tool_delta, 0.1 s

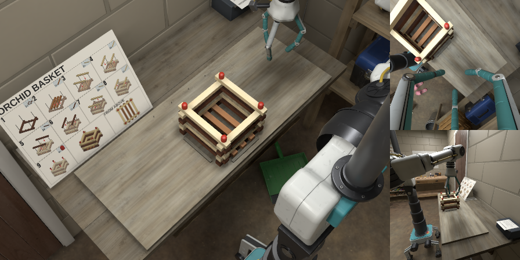R 225 1017 905, 0 100 0, 50 0 86, 60, tips 0 -36 200, 31 18 200, -31 18 199. Base. Camera 1264, -1 85 52, 100 1 0

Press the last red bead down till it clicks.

done
